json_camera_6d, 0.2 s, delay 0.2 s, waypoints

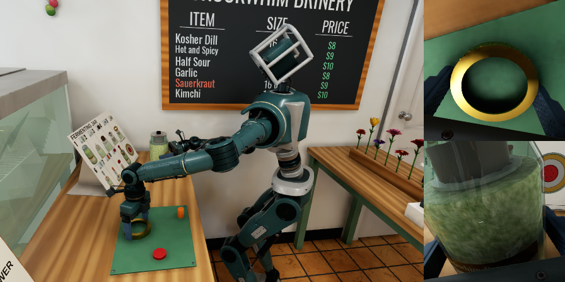R -282 66 1453, -89 26 -38, -45 -33 83, 100. L -258 299 956, -4 93 36, 32 -33 89, 91. Base. Camera 1454, 5 -93 -36
{"right": {"position": [-0.282, 0.066, 1.453], "rotation": [-0.084, -0.907, -0.413, -0.452, -0.334, 0.827], "gripper": 0.100}, "left": {"position": [-0.258, 0.299, 0.956], "rotation": [-0.946, -0.152, 0.287, 0.322, -0.330, 0.888], "gripper": 0.091}, "base": [0.000, 0.000, 0.000]}

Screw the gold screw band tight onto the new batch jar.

{"right": {"position": [-0.283, 0.067, 1.454], "rotation": [-0.086, -0.902, -0.424, -0.458, -0.342, 0.821], "gripper": 0.090}, "left": {"position": [-0.257, 0.253, 0.942], "rotation": [-0.976, -0.114, 0.186, 0.214, -0.343, 0.915], "gripper": 0.081}, "base": [0.000, 0.000, 0.000]}
